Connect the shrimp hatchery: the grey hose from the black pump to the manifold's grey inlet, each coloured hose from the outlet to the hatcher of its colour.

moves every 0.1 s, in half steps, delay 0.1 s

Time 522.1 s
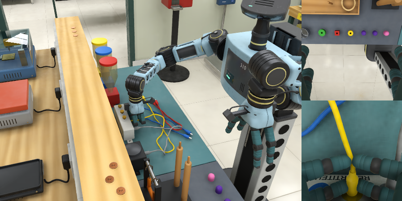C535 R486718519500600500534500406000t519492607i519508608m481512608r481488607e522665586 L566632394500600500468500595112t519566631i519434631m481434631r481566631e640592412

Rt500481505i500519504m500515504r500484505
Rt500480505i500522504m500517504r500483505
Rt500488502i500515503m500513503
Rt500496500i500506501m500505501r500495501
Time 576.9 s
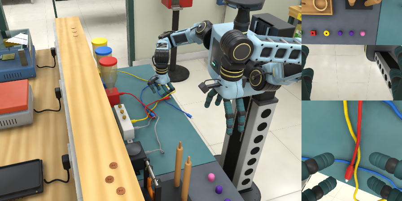C535 R516710568501600501425500566039t519473612i519528612m481528612r481472612e526667643 L556631423500600500468500595112t519566631i519434631m481434631r481566631e629592441

hold
R501500502
Re501492502 L501492502e499494498
Re502486503 L501486502e499486498
R501500502e505478504 L501476502e500476500
R501502502e508474504 L504468502e500466500
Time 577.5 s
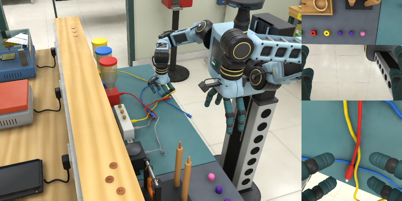C535 R516710568501600501425500566039t519473612i519528612m481528612r481472612e527665643 L556630423500600500468500595112t519566631i519434631m481434631r481566631e629590441

Re510470503 L504458502e498458501
Re511464502 L502452503e498452501
Re511460502 L501446502e497448500
Re511458502 L501444502e497444500
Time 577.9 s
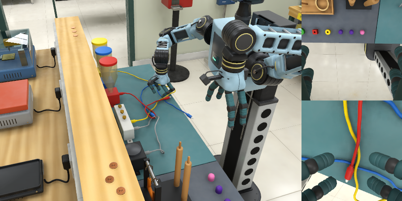C535 R516710568501600501425500566039t519473612i519528612m481528612r481472612e528660643 L556623423500600500468500595112t519566631i519434631m481434631r481566631e629583441

Re511458502 L501444502e499444498
Re510460500 L501446502e500446500
Re510462500 L502448503e500448500
R501498502e509466499 L502454503e500454500
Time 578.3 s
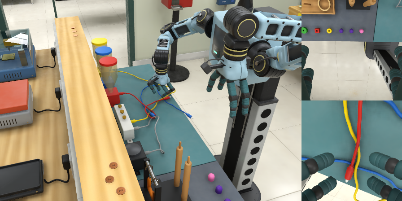C535 R515710568501600501425500566039t519473612i519528612m481528612r481472612e530654643 L556614423500600500468500595112t519566631i519434631m481434631r481566631e629575441

Re507470500 L501460502e500460500
L503470500e497470500
R501496502 L503480500e498480501
Le498490501
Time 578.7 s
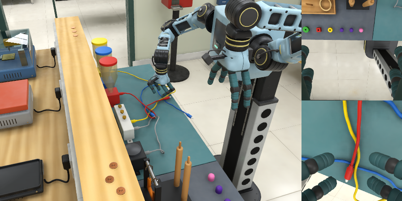C535 R516710568501600501425500566039t519473612i519528612m481528612r481472612e530650643 L556610423500600500468500595112t519566631i519434631m481434631r481566631e629570441

hold
hold
hold
R514508509491508509500t500508497i500492497m500492497r500508497
R528516519483516517500t500510497i500491497m500491497r500509497
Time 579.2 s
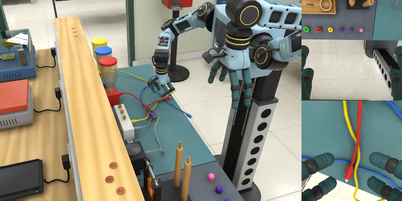C535 R516711569499600499426500567032t519476610i519525611m481525611r481475611e531650643 L556609423500600500468500595112t519566631i519434631m481434631r481566631e629569441

R544524530474524526500t500508498i500491497m500491497r500508497
R553526536471528531500t500504498i500494497m500494497r500506497
R557530538472530533500t500509494i500487491m500487491r500513491
R555534535473528532500t500501500i500499500m500499500r500501500
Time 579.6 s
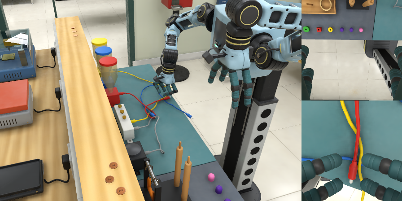C535 R523715574482597486437499578011t519486606i519513605m481514605r481486606e540644654 L556609424500600500468500595112t519566631i519434631m481434631r481566631e629569441

R545538524479522525500t500498502
R531540515485514516500r500495504
R517534510
R506528505 L501498502
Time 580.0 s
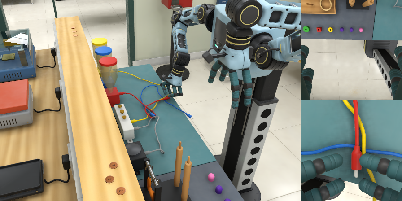C535 R527720576472594481444500583019t519482609i519517609m481517609r481483609e545642658 L556609423500600500468500595112t519566631i519434631m481434631r481566631e629569441

R500516503
R491510501
R484502499
R478500496
